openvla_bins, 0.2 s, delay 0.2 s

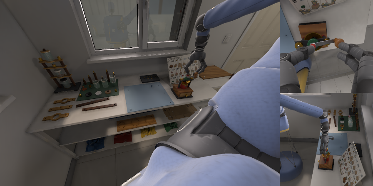R 456 -178 794, 15 73 66, 99 -13 -9, 63, tips 0 -43 170, 15 42 172, -15 42 172. Base. Camera 628, 0 -75 -66

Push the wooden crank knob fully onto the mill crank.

128 120 123 127 125 128 61 128 132 125 128 124 127 128 123 127 128 128 128
